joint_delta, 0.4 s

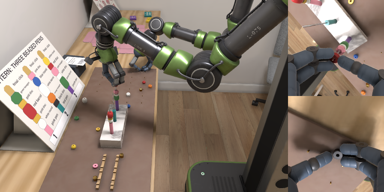R joints 20 -1 100 34 -71 126, 506 -309 13, 6 3 -100, -86 -50 -7, 11, tips 0 -14 129, 12 14 130, -12 14 131. L joints -18 28 89 11 -101 152, 573 65 160, -25 27 -93, 60 -71 -37, 5, tips 0 11 129, 12 -12 130, -12 -11 130. Torso joints 650. Base. Camera 423 858 666, 5 -82 -57, -100 -6 0

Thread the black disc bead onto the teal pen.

R500500500500500500492t500503500i500498500m500495500 L500492484498525495498t500499499i500501499m500501499 B500500500
